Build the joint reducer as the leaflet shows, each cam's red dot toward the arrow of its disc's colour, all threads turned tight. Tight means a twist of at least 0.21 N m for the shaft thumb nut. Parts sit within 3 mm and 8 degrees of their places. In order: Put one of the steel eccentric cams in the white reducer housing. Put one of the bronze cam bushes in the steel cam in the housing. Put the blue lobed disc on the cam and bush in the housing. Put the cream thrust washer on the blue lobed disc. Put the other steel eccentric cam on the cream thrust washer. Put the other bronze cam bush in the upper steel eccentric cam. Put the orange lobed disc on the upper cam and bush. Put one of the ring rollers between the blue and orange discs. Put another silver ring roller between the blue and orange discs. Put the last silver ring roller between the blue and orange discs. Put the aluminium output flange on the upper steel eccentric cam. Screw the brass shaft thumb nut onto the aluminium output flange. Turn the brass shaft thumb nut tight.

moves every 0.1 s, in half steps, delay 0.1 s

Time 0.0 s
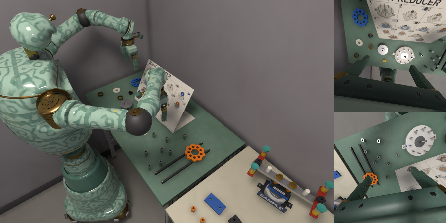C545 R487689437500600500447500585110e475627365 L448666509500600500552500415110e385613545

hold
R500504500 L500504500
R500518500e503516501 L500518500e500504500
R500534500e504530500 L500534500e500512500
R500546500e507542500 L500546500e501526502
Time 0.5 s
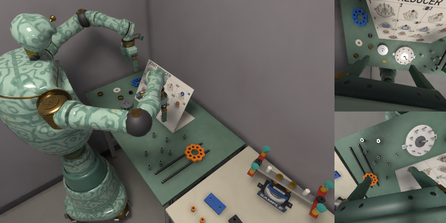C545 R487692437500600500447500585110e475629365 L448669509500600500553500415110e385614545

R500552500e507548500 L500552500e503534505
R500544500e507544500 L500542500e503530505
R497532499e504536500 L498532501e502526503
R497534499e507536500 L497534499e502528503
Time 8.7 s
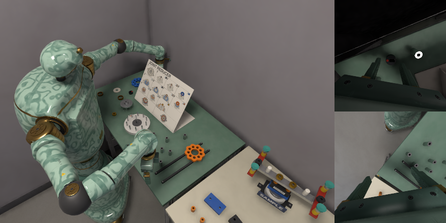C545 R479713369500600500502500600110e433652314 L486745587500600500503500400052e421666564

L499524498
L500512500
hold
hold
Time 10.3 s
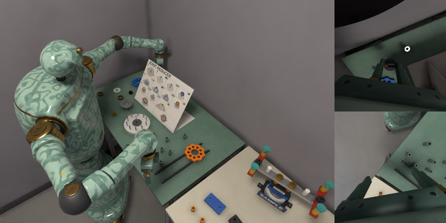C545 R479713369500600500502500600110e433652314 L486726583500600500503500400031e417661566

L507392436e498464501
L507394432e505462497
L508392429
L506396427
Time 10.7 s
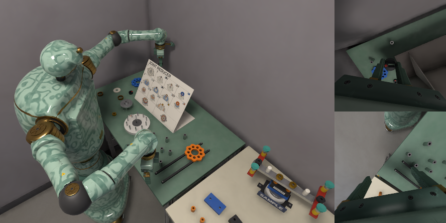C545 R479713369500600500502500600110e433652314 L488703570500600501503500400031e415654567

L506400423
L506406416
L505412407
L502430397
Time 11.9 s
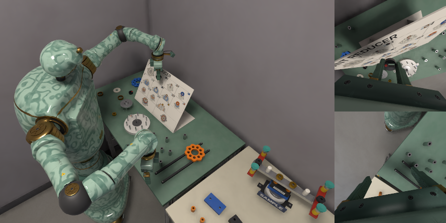C545 R479713369500600500502500600110e433652314 L485691507500600501503501400031e431641556

L477594418
L480600435
L485606457
L492592479
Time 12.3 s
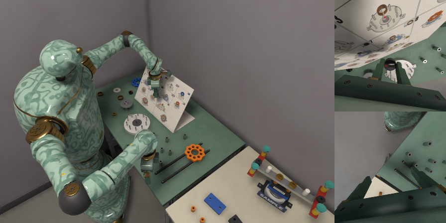C545 R479713369500600500502500600110e433652314 L481712492499600501503501400031e439647551

L495566492
L497536499
L497514499
hold
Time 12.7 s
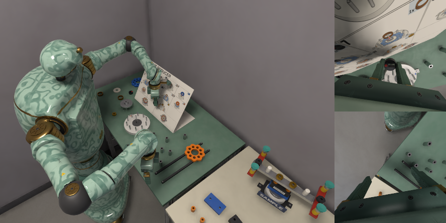C545 R479713369500600500502500600110e433652314 L480724490499600500503500400031e441654550

L500500500
hold
B500498502
B499493511
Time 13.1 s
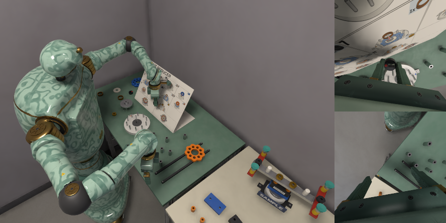C545 R479713369500600500502500600110e433652314 L480724490500600500503500400031e441655550

B499485524
B498477537
B498470548
B498465557
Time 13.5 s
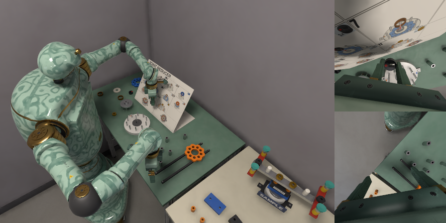C545 R483713371500600500494500600110e440652312 L475724492500600500512500401031e433655548

B497460566
B497456572
B498454575
B498452578
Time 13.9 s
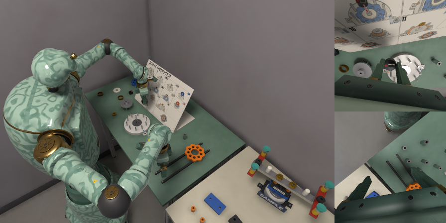C545 R493713378500600500474500597110e461652311 L460724494500600500532500405031e409655541

B498453575
B498455572
B498459567
B497464558
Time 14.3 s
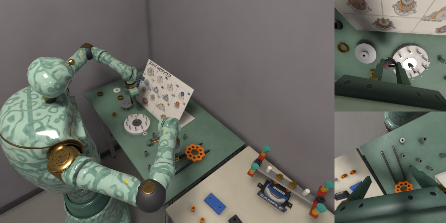C545 R502713387500600500453500588110e486652315 L444724493500600500552500414031e383655528

B497470547
B498478536
B499485525
B500493512
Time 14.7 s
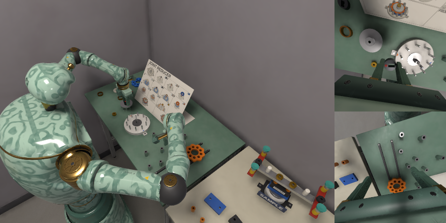C545 R506713393500600500442500581110e502652320 L435724491500600500563500422031e368655516

hold
hold
hold
hold
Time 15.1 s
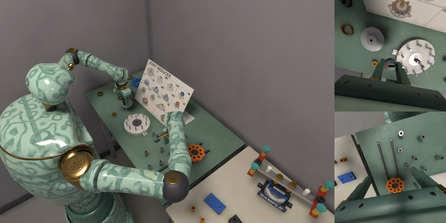C545 R506713394500600500441500581110e504652322 L434724491500600499564500423031e367655514

hold
hold
L501488497500512500500
L503478493500526500500
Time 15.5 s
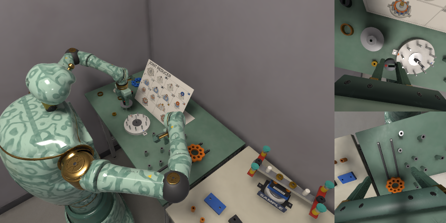C545 R507713394500600500441500581110e504652322 L434724491500600499563500422031e367655514

L509482487500548500500
L513494483500568500500
L514500482500578500500
L513500483500580500500
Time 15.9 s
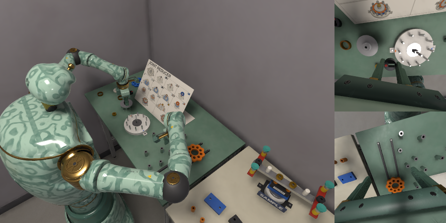C545 R507713394500600500441500581110e504652322 L436721488500600500527500404031e369655514

L513500483500580500500
L513502480500578500500
L514502482500578500500
L513502483500578500500
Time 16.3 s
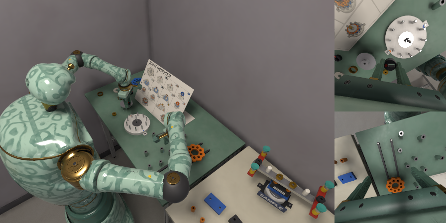C545 R507713394500600500441500581110e504652322 L439722484499600500468499405031e373658513

L512500481500580500500
L512500481500580500500
L514500482500578500500
L514500482499578498500
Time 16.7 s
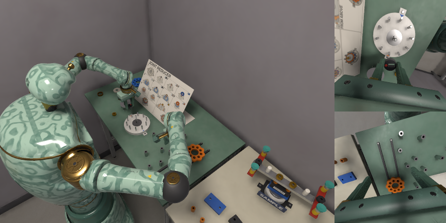C545 R507713394500600500441500581110e504652322 L442722480499600500420499440031e377661512

L513500480499578498500
L513500483502578499500
L513500483502580499500
L512502481500578500500
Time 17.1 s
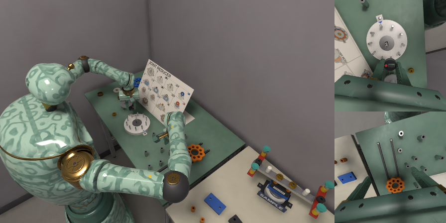C545 R507713394500600500441500581110e504652322 L445722477500600500400500495031e381665511

L512502481500580500500
L514500482500580500500
L514500482500580500500
L514500482500578500500
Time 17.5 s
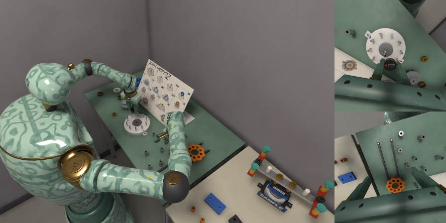C545 R507713394500600500441500581110e504652322 L448723473500600500415500552031e385669509

L512502481500574500500
L509504485500566500500
L507508489500548500500
L505512492499528498500
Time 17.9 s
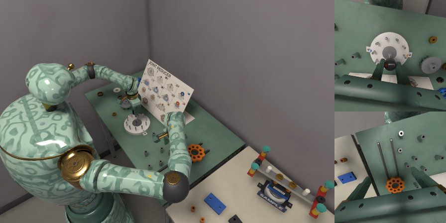C545 R507713394500600500441500581110e504652322 L451724469500600500452500588031e389673506

L501508497499514498500
L500502500500504500500
hold
hold
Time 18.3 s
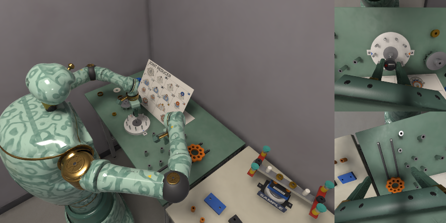C545 R507713394500600500441500581110e504652322 L451725469500600500460500592031e389675506

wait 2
L497498499
hold
L497498499
hold
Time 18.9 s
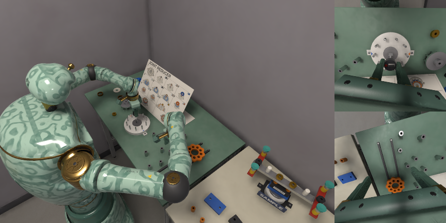C545 R507713394500600500441500581110e504652322 L451725468500600500460500592031e389675506

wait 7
L502510499
L503520498
L501522497
L499520498
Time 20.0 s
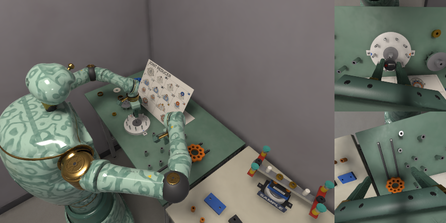C545 R507713394500600500441500581110e504652322 L451728468500600500460500592031e389677505

L499524498
L499530498
L500520500
hold
